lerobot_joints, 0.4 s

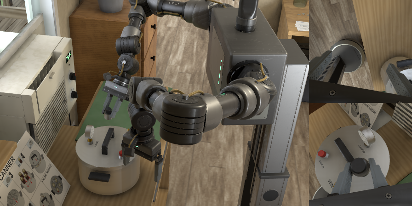R joints 88 42 -117 119 -24 -25 -83, 516 -133 260, 39 51 -77, 79 -61 0, 33. L joints 117 49 -117 133 -74 9 -139, 400 316 369, -1 0 -100, 77 -64 0, 110. Torso joints 899. Base. Camera 441 1367 1334, -6 -82 -56, -100 6 2
{"right_j1.pos": 88.0, "right_j2.pos": 42.0, "right_j3.pos": -117.3, "right_j4.pos": 118.5, "right_j5.pos": -23.8, "right_j6.pos": -24.9, "right_j7.pos": -83.4, "right_grip.pos": 30, "left_j1.pos": 117.1, "left_j2.pos": 49.1, "left_j3.pos": -117.1, "left_j4.pos": 133.3, "left_j5.pos": -73.7, "left_j6.pos": 8.9, "left_j7.pos": -138.6, "left_grip.pos": 100, "t1.pos": 899.0, "forward.pos": 0.0, "left.pos": 0.0, "turn_left.pos": 0.0}

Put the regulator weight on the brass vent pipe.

{"right_j1.pos": 84.6, "right_j2.pos": 41.3, "right_j3.pos": -118.5, "right_j4.pos": 128.4, "right_j5.pos": -22.1, "right_j6.pos": -32.7, "right_j7.pos": -86.7, "right_grip.pos": 21, "left_j1.pos": 116.9, "left_j2.pos": 49.1, "left_j3.pos": -117.2, "left_j4.pos": 133.2, "left_j5.pos": -73.7, "left_j6.pos": 8.7, "left_j7.pos": -138.6, "left_grip.pos": 100, "t1.pos": 900.0, "forward.pos": 0.0, "left.pos": 0.0, "turn_left.pos": 0.0}
